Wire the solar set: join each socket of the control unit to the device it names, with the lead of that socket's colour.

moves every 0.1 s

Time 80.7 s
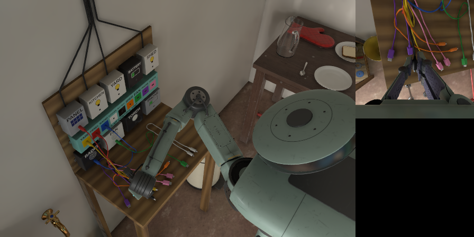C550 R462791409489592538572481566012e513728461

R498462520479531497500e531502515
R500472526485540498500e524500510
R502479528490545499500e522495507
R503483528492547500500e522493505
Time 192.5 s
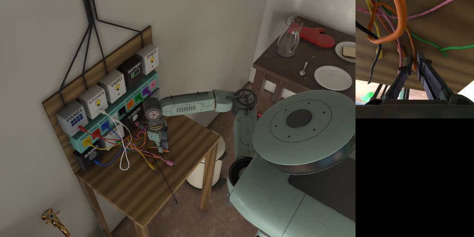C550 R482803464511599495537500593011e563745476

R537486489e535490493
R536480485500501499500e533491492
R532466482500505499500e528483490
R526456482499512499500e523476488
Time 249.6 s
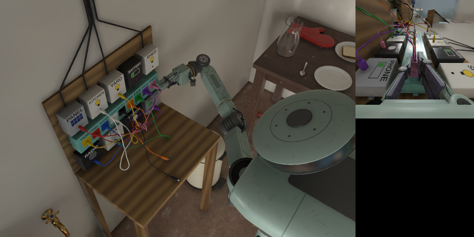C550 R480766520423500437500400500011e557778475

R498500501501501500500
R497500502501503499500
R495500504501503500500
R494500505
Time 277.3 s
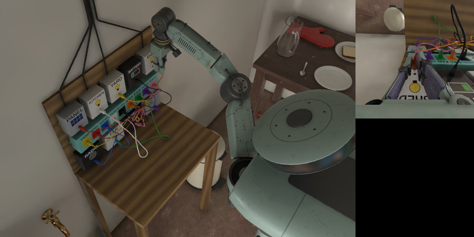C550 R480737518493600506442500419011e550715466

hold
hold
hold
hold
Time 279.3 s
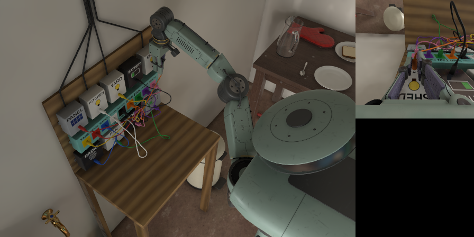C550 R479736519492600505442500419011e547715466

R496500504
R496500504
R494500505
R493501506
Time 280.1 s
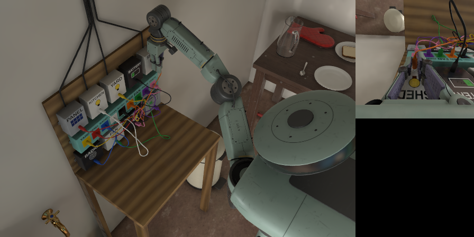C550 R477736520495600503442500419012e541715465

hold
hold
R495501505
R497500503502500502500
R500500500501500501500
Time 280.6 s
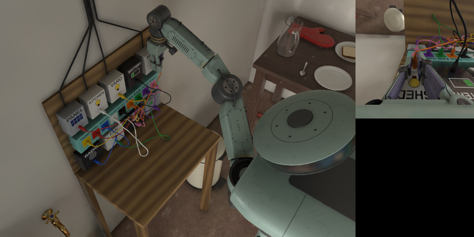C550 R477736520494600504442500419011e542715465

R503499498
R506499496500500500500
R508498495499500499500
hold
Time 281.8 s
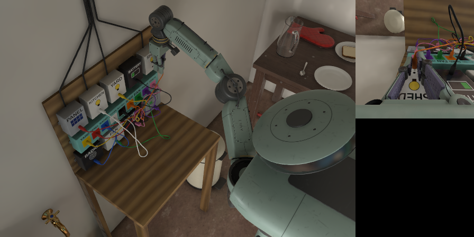C550 R480736519495600503442500419011e545715466

R498501502502502501500
R496501503
R496501504501501501500
R495500504
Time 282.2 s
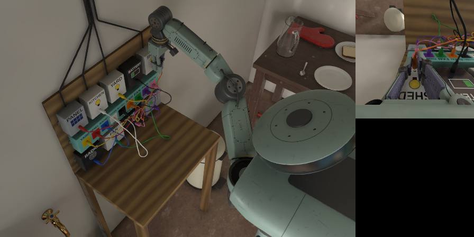C550 R478736520493600505440500420011e545715466

R495500504
R495500504500500500500
R495500505
R493500506
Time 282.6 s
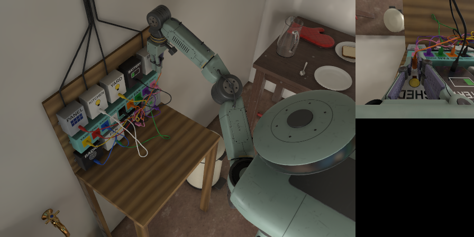C550 R477736520495600504440500420011e542716465

R491500507
R491501508
R499502501500500500500
hold
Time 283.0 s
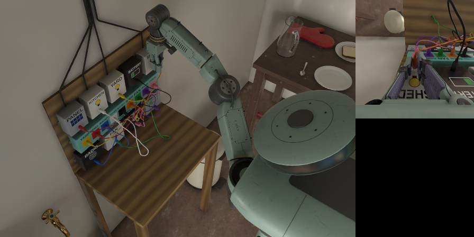C550 R477736520496600503440500420011e539716465

hold
hold
R499499501
hold
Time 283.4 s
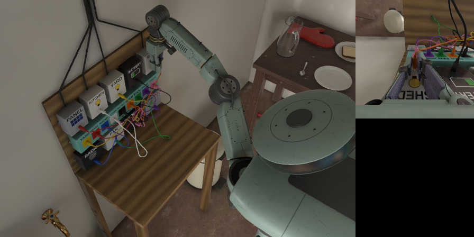C550 R477737521496600502440499420011e540716465

hold
hold
hold
R502499499
R505499496
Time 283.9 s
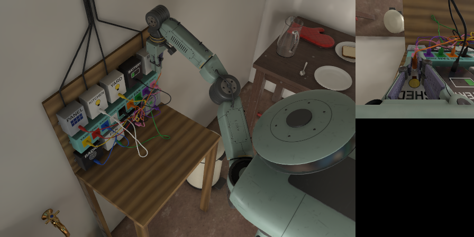C550 R477737520496600503440500420011e540716465

R507499495
R507500495
hold
hold
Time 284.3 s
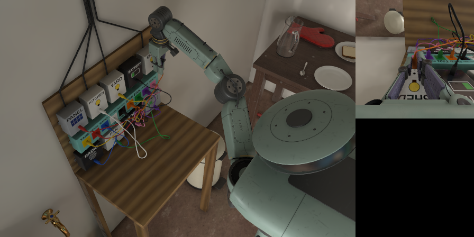C550 R479737519495600503440500420011e545716466

hold
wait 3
R500499501
R498499502501500502500
R497499503502500502500
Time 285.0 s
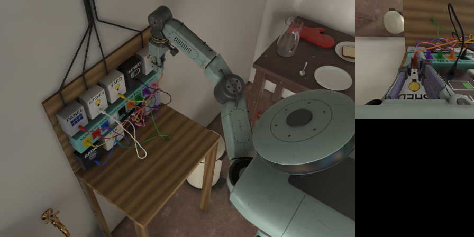C550 R479736519495600503440499420011e545716466

R497499504
R496499503
R496500503
R497500503
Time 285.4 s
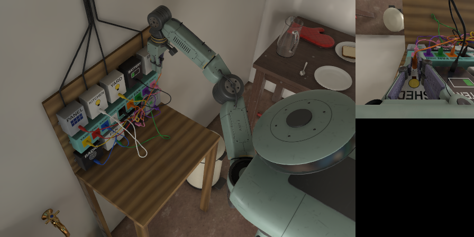C550 R477736520494600504440500420011e543716466

hold
R500500500
hold
hold
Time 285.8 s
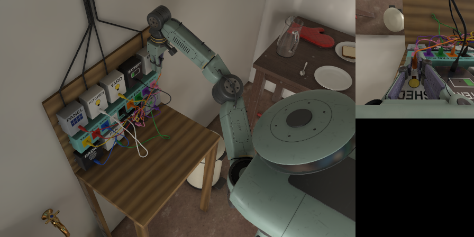C550 R477736520494600505440500420011e543716466

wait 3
R500499501
hold
R499499502
hold
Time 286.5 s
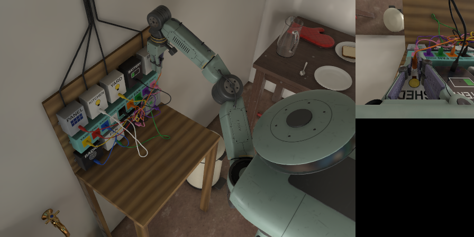C550 R477736520494600504440500420011e542716466

hold
R499500502501500501500
hold
R498500502
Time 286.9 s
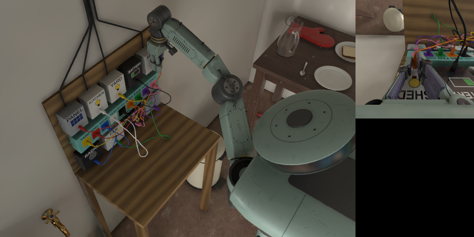C550 R477736520494600504440499420011e542716466

hold
R498499501
hold
R498499502
R499498503
hold
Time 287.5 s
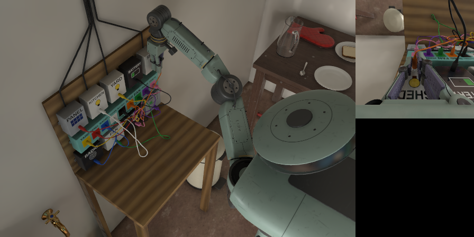C550 R477736520494600504440499420011e542716466

R498499502
R499500502
R499501503
R499501502
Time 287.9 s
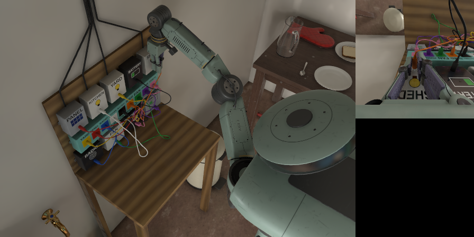C550 R477736520494600504440499420011e542716466

R498501501
R497502501
hold
R497502500
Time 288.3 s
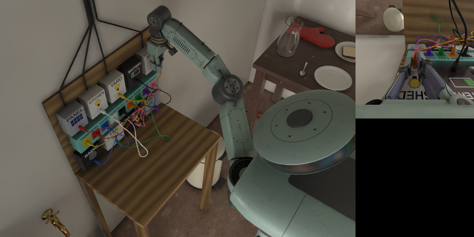C550 R477737520494600504440500420011e543716466

R497500500
hold
R498498501
hold
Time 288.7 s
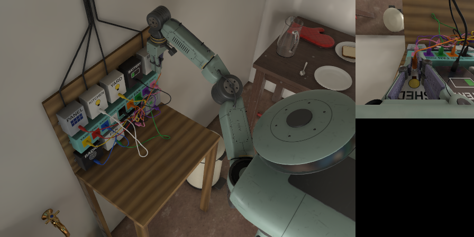C550 R477737520494600504440500420011e542716466

R497499502
hold
R496499502501500500500
hold
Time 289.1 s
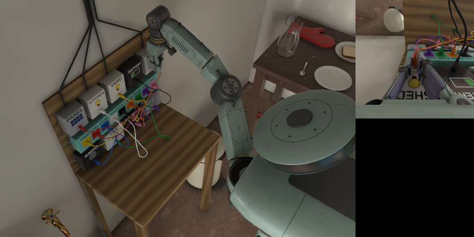C550 R477737520495600504440500420011e541716466

R495500503500500500500
R495500503500499500500
R495499502500499499500
R496499502
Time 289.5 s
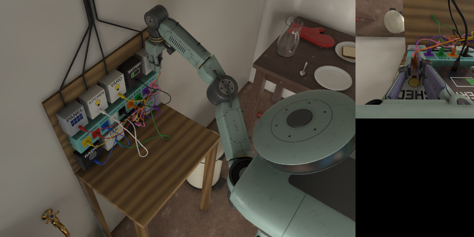C550 R476737521497600502440500420011e538716465

R495500502500500500500
R495500503500500500500
R495500503500500500500
R495500503500500500500
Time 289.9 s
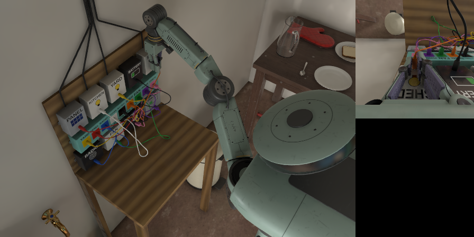C550 R476737521499600501440500420011e534716464

R494501503500500500500
R494501504500500499500
hold
R495501503499500500500
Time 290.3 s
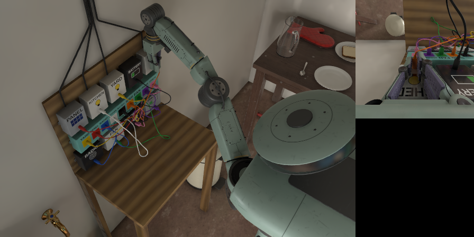C550 R475737522501600500439500421011e530716463

R495501503499499500500
R494501503499499499500
hold
R494501502500501499500
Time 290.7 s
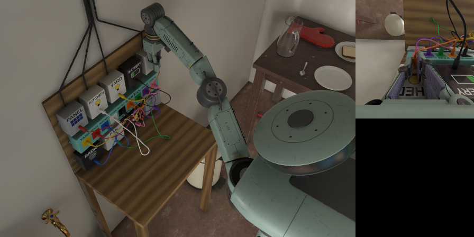C550 R475737522500600499441499420011e527715461

R494503501501500501500
R495504501502499502500
R494504500502498503500
R493503501
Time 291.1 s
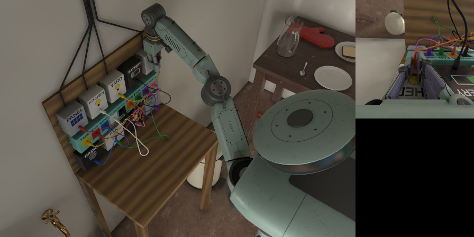C550 R475737522499600501441500419011e531714462

R499501501500500499500
hold
R499501501500500500500
hold
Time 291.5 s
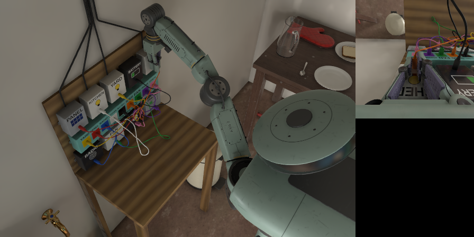C550 R475737522500600500441500420011e531714462

hold
R500500500500500500500
hold
hold
hold
R500500500500500500511
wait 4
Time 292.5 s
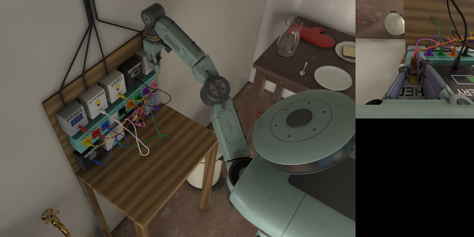C550 R475737522500600500440500420012e531714462

hold
hold
hold
hold
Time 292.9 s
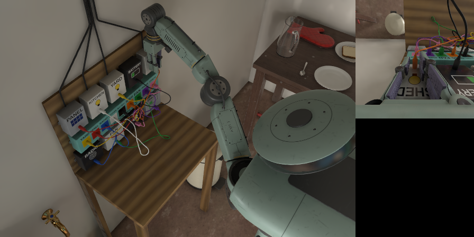C550 R475737522500600500440500420023e531714462

R501493500504500503500
R503485498508500506500
R514479490507500508503
R525481480504500507511
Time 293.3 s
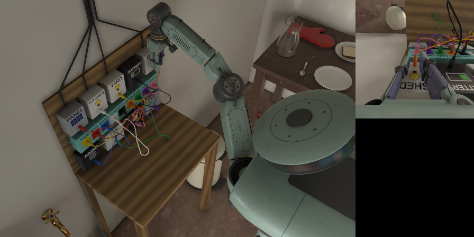C550 R479731519492599508440502420027e543711463

R534488474501500505500e564490496
R538492470500499504514
R537494470e552503496
R534496473498500502518e541514502
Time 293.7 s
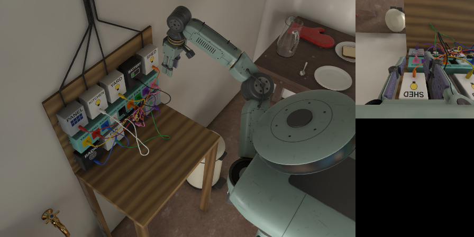C550 R493727508487599510441501419046e568709462

R533497474497500500500e533518503
R533497476496500497511e524515502
R524497482496500495500
R512499491
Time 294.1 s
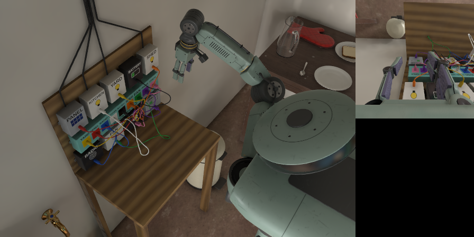C550 R505726500490599507441499420060e578714462

R503500498498500498500
hold
R500500500
hold
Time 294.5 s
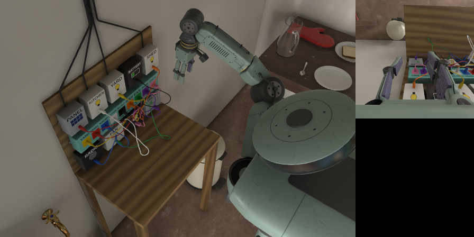C550 R505726499491599505441499420060e578714462

hold
hold
hold
hold
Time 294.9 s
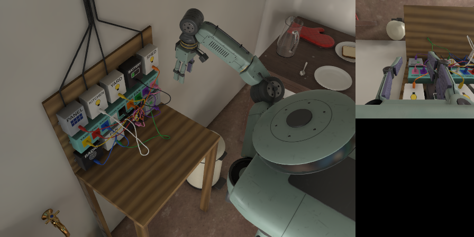C550 R505726499491599505441499420060e578714462

hold
hold
hold
hold
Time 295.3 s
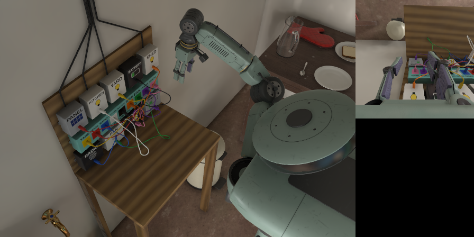C550 R505726499491599505441499420060e578714462

done
